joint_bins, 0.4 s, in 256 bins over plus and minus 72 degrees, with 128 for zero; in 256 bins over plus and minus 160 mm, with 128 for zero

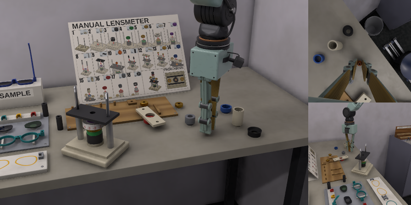R joints -10 57 79 0 44 -98, 946 159 35, 0 0 -100, -96 -30 0, 20. Torso joints 202. Base. Camera 194 -435 547, 61 67 -42, 74 -67 -1

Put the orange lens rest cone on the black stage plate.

123 117 144 128 122 135 0 128 128 128 128
